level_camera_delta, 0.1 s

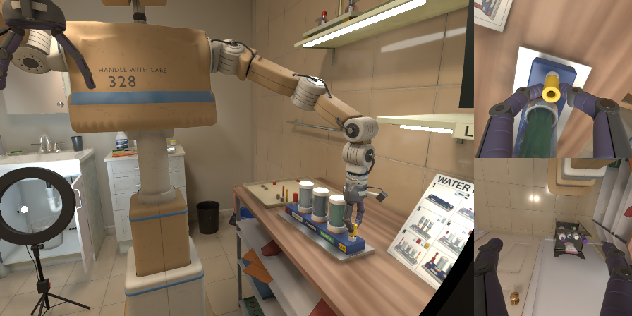R -365 -44 511, 0 100 0, 94 0 34, 126, tips 0 -74 146, 0 74 147. L 355 393 731, 2 100 1, -76 2 -65, 13, tips 0 13 144, 0 -16 144. Base. Camera 1286, 0 22 98, 100 2 0

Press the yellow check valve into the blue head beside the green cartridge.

R502500500500500500500i500500500 L498505501500500501487t500473484i500542474 B500500500
